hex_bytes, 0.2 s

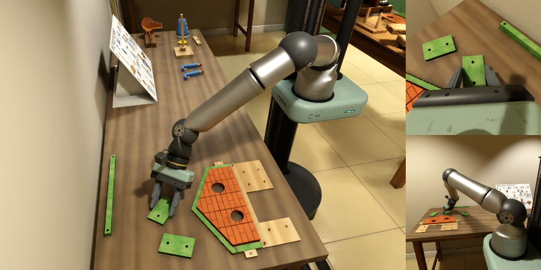R -116 673 497, -29 75 -59, -90 0 44, 51. Base. Camera 690, 0 63 77, 100 0 0

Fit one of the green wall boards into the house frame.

7FD800804800800800A10800800800
